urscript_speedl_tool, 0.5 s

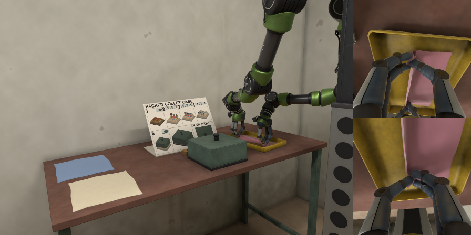R 468 440 1382, 3 100 1, 85 -4 53, 0, tips 0 -5 142, 12 6 145, -12 7 145. L 363 440 1546, -2 100 -1, 85 3 53, 0, tips 0 3 141, 12 -9 144, -12 -7 144. Base. Camera 474, -1 20 98, 100 4 0

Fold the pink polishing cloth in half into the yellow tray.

speedl(in_tool([0.000, -0.040, 0.014, 0.00, 0.00, 0.00]), a=5) # right
rq_move(255) # right
set_thumb([0.000, 0.000, 0.000]) # right
set_index([0.000, 0.000, 0.000]) # right
set_middle([0.000, 0.000, 0.000]) # right
speedl(in_tool([-0.001, -0.037, 0.016, 0.00, 0.00, 0.00]), a=5) # left
rq_move(255) # left
set_thumb([0.000, 0.000, 0.000]) # left
set_index([0.000, 0.000, 0.000]) # left
set_middle([0.000, 0.000, 0.000]) # left
set_base([0.000, 0.000, 0.000])
